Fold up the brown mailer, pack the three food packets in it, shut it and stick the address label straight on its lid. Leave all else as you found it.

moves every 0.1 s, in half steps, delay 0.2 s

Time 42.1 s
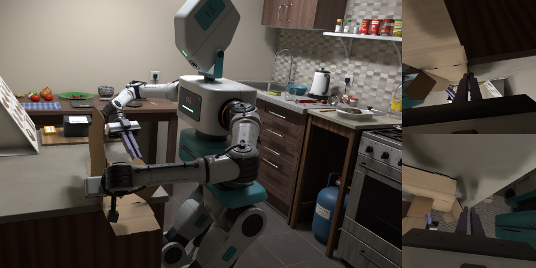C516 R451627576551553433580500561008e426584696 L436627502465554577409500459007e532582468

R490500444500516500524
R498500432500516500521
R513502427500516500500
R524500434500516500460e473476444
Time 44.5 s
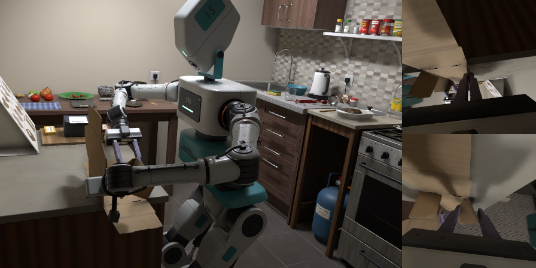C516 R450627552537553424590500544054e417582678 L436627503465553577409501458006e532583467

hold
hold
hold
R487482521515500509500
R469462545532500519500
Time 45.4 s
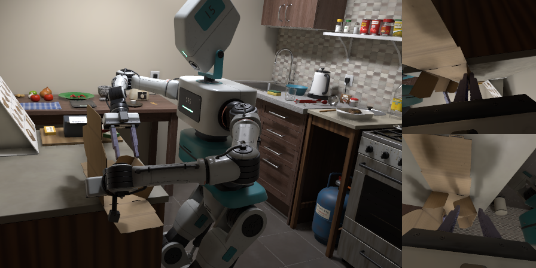C516 R441617564525579444590503544056e417563677 L436627503464553577410501457006e532583467

R464480439547500526500e508418341
R483522429531502517500
R493534451515502509500
R496522480
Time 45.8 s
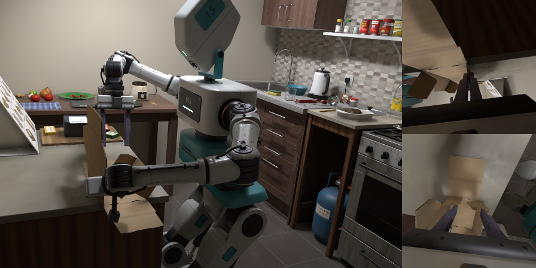C516 R433611555508596475589504545082e418545646 L436627504464553577409501458006e532583468

R499516498
R500514500500500500490
R496512495
R492514492500498500479
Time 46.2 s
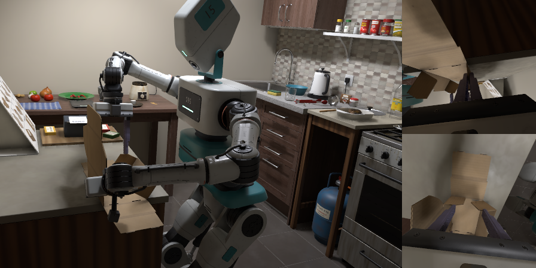C516 R432615553507597476589505545082e418546643 L436627504465553577409501458006e532583468

R491516493
R489516494498500501490
R489518494
R489520494501500502490
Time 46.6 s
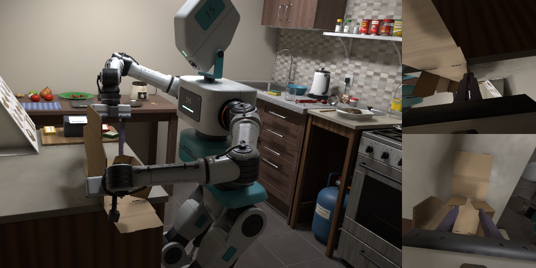C516 R430616551507597476589504545051e418548642 L436627504464553577409501458006e532583468

R491524493
R493522494 L499504498498500501540
R497518499 L497504497498500501540
R497518499 L494504496500500500540
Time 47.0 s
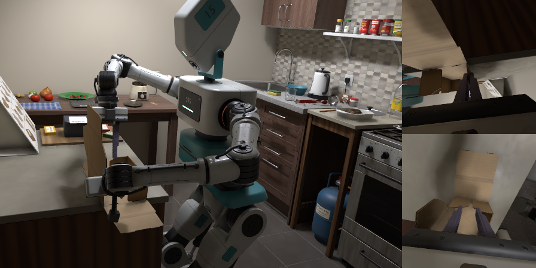C516 R428618550507597476589505545040e418549641 L436627504464553577409501458006e532583468

L491504493500500500540
L491504493498500501540
L494500496498500501522
hold
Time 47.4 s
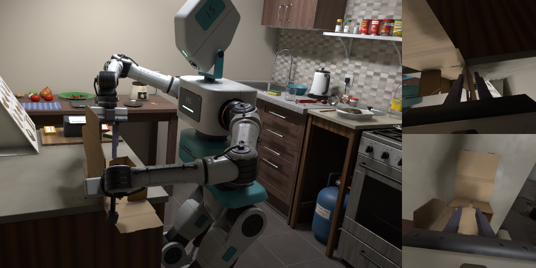C516 R428618550506597476589506545041e418549641 L435628503465553577409501458044e531583468

hold
hold
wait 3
R503518501501498497503 L512482476492508508500
R503518501501498497503 L528462452484514518500
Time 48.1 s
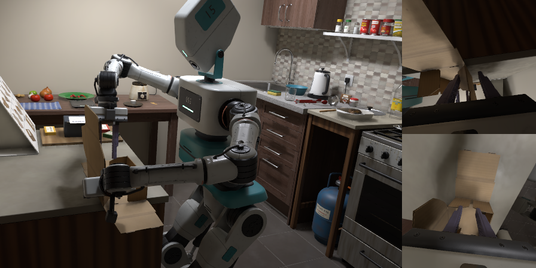C516 R428618550506597475589506545041e418549641 L434628503464553577409500458056e531583468

R503518501504498498503 L540446434476518525500
R503518501504500498503 L551442425473524529460e537468495
L565456421470526532460
R503518503 L579478424470526532460
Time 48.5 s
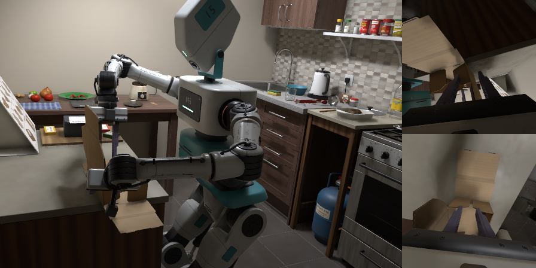C516 R428618550506597475589506545043e418549641 L440620494464557574407485467056e535580467

L590500430470526532460
L593520438470528532472
L592546451469532535500
L586566462469536535500
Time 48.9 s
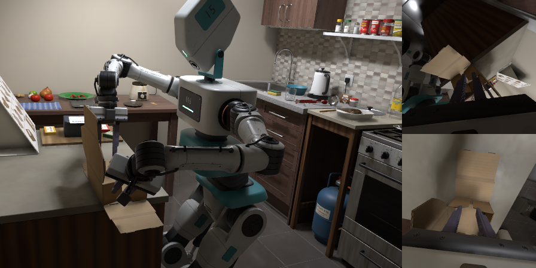C516 R428618550506597475589506545043e418549641 L456614478463565567410458491016e548575467

L583576470471538534500
L574584476473536533500
L543602489482522520500
L508610510
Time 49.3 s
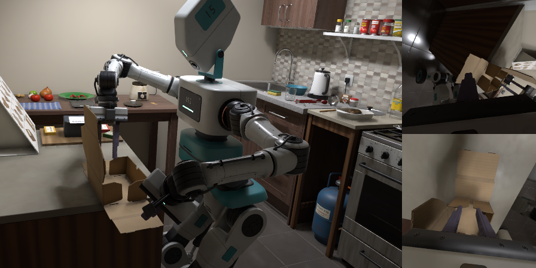C516 R428618550506597475589506545043e418549641 L478629468461570560429436528000e567574471

L475572545
L460518571
L469462556
L485426526
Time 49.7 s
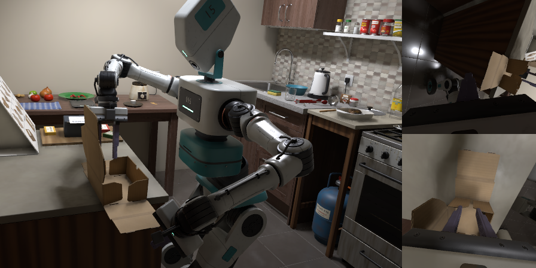C516 R428618550506597475589506545043e418549641 L478646474461570559435433536000e566576470

L492410512
L492410512
L484410524506500504500
L476412540509502507500
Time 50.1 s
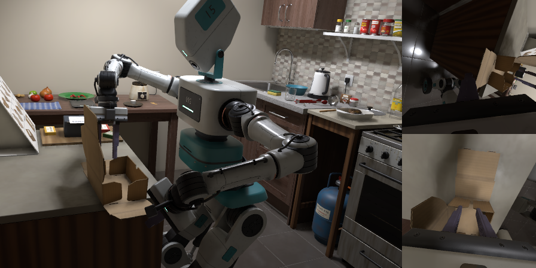C516 R428618550506597475589506544043e418549641 L475634480461571559434434536000e568574471

L467422557506512515500
L462434570497520523520
L459460578490526528500
L460484575484528530540
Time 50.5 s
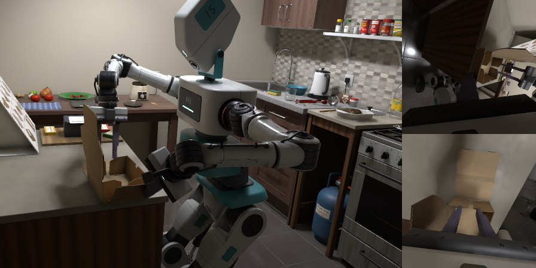C516 R428618550506597475589506544043e418549641 L470615488459566562440429536000e569573471

L467510557480524526540
L479526537480514519527
L484534528483502511500
L484534528485494506506
